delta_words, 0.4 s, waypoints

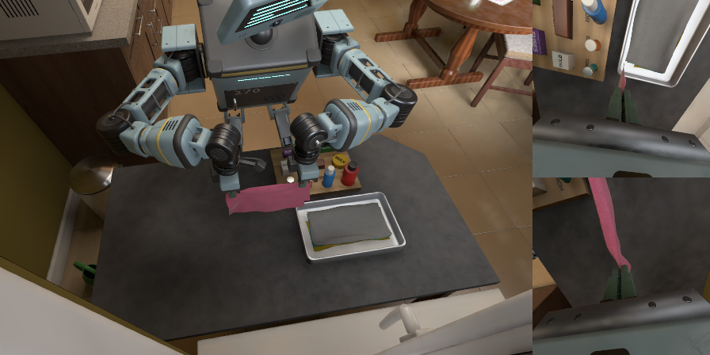R -108 739 477, -1 100 -1, 16 0 -99, 3. L 94 739 511, 0 100 0, 17 0 -99, 3. Base. Camera 925, -1 81 58, 100 1 0

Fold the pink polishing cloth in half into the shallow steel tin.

R right 0 open 1 L right 0 open 1 B507569497
